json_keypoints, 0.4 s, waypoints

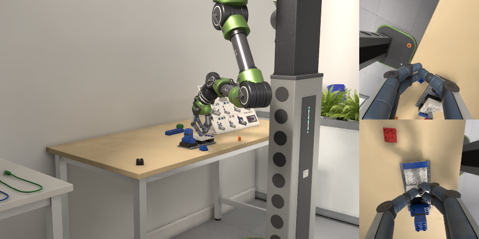R 383 26 877, -5 0 -100, -100 0 5, 5, tips 0 -11 145, 12 12 147, -12 12 146. L 253 192 882, 0 0 -100, 94 35 0, 0, tips 0 6 144, 12 -3 146, -12 -3 146. Base. Camera -1076 1775 1310, 67 -72 -17, -73 -68 0
{"right": {"points": [388.7, 26.3, 997.2, 395.6, 26.0, 876.7, 370.5, 26.0, 877.9], "thumb": [0.0, -10.7, 145.0], "index": [11.5, 11.5, 146.5], "middle": [-11.5, 11.7, 146.3]}, "left": {"points": [252.7, 192.3, 1001.9, 262.2, 195.8, 881.9, 243.5, 188.9, 881.9], "thumb": [0.0, 6.3, 144.1], "index": [11.5, -2.6, 146.0], "middle": [-11.5, -2.6, 146.1]}, "base": [0.0, 0.0, 0.000]}

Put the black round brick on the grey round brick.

{"right": {"points": [390.1, 26.8, 992.7, 394.5, 26.5, 872.4, 374.5, 26.5, 873.3], "thumb": [0.0, -3.9, 142.6], "index": [11.5, 6.8, 144.2], "middle": [-11.5, 6.1, 144.3]}, "left": {"points": [252.2, 192.2, 1002.0, 262.3, 195.6, 882.0, 243.5, 188.8, 881.9], "thumb": [0.0, 5.9, 143.7], "index": [11.5, -1.0, 145.2], "middle": [-11.5, -1.0, 145.3]}, "base": [0.2, 0.2, 0.000]}
